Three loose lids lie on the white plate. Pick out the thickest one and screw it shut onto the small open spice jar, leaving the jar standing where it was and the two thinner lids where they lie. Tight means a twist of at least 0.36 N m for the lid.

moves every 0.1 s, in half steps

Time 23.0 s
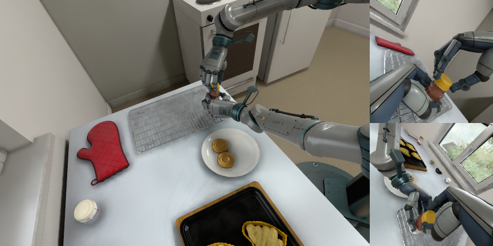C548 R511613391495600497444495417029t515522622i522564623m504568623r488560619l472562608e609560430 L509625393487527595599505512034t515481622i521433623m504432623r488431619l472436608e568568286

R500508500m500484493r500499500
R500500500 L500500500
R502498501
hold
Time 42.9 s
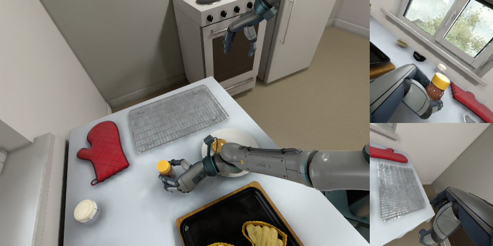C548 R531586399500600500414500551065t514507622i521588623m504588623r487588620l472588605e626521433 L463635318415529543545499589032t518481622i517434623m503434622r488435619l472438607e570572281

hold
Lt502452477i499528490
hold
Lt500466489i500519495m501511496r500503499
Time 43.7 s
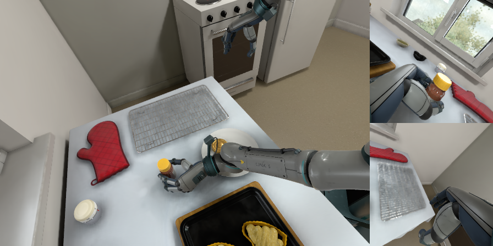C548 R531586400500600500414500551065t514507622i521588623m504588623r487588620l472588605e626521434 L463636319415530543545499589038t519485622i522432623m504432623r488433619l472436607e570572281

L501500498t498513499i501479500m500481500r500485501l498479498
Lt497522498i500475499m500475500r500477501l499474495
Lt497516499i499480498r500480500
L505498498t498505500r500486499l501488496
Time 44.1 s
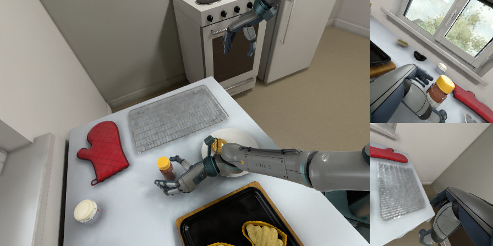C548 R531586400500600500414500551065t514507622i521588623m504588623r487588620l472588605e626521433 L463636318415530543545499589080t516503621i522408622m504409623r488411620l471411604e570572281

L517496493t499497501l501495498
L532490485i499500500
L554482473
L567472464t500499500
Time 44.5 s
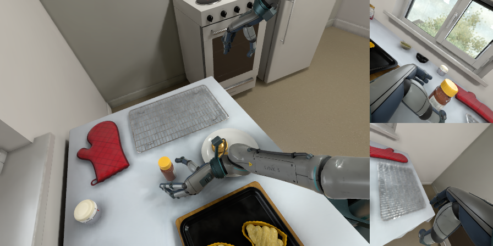C548 R531586400500600500414500551065t514507622i521588623m504588623r487588620l472588605e626521433 L470634315415530543545499589080t515501622i521405622m504405623r488405619l472406602e572568274

L572464464
L564462470
L547468477
L529478488
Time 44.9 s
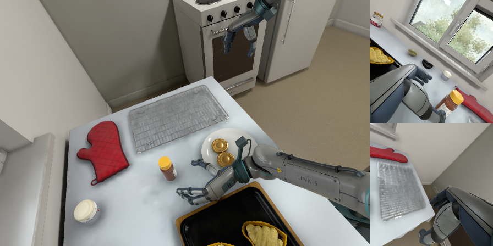C548 R531586400500600500414500551065t514507622i521588623m504588623r487588620l472588605e626521434 L483626308415530543545499590080t515500622i521405622m504405623r488405619l472406602e581564260

L512490495
hold
hold
L500500500
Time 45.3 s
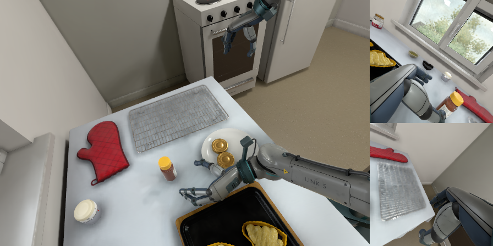C548 R531586400500600500414500551065t514507622i521588623m504588623r487588620l472588605e626521433 L485625307415530543545499589080t515500622i521405622m504405623r488405619l472406602e583563258

hold
hold
hold
hold
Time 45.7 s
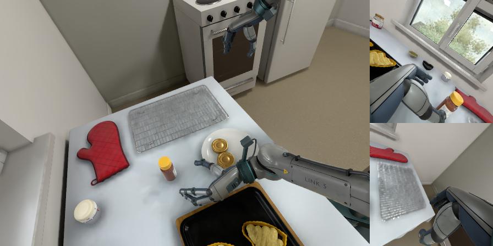C548 R531586400500600500414500551065t514507622i521588623m504588623r487588620l472588605e626521433 L485625307415530543545499589080t515500622i521405622m504405623r488405619l472406602e583563258

hold
hold
hold
hold
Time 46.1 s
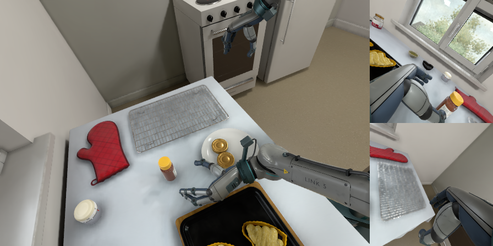C548 R531586400500600500414500551065t514507622i521588623m504588623r487588620l472588605e626521433 L485625307415530543545499589080t515500622i521405622m504405623r488405619l472406602e583563258

done
